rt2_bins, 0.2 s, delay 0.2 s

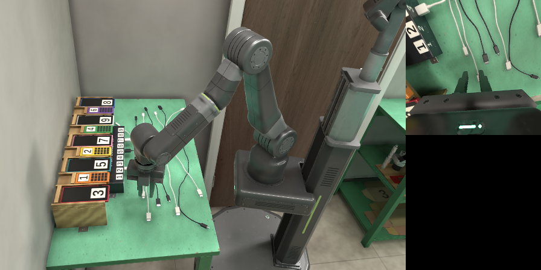R 484 252 69, 0 0 -100, -100 -2 0, 24. Camera 335 990 895, -1 -79 -61, -99 -7 11

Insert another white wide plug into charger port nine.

0 126 133 120 129 130 136 198
